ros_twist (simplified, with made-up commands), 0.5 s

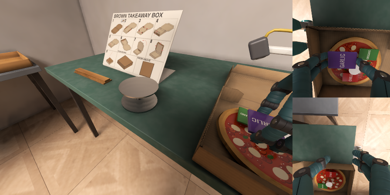R 338 -401 174, 1 0 -100, -100 1 -1, 54, tips 0 -36 145, 12 35 146, -12 35 146. L 392 -82 87, 0 0 -100, 99 -14 0, 66, tips 0 44 145, 12 -39 147, -12 -39 146. Base. Head 31 38. Camera 182 44 235, 68 41 -61, 51 -86 0

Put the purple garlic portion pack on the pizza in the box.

right_twist: {linear: {x: 0.000, y: 0.000, z: 0.000}, angular: {x: 0.00, y: 0.00, z: 0.00}}
right_gripper: {position: 0.055}
right_thumb: {thumb_x: 0.000, thumb_y: 0.000, thumb_z: 0.000}
right_index: {index_x: 0.000, index_y: 0.000, index_z: 0.000}
right_middle: {middle_x: 0.000, middle_y: 0.000, middle_z: 0.000}
left_twist: {linear: {x: 0.000, y: -0.004, z: -0.096}, angular: {x: -0.01, y: 0.00, z: -0.02}}
left_gripper: {position: 0.052}
left_thumb: {thumb_x: 0.000, thumb_y: 0.000, thumb_z: 0.000}
left_index: {index_x: 0.000, index_y: 0.000, index_z: 0.000}
left_middle: {middle_x: 0.000, middle_y: 0.000, middle_z: 0.000}
cmd_vel: {linear: {x: 0.000, y: 0.000}, angular: {z: 0.000}}
head: {pan: 0.00, tilt: 0.00}
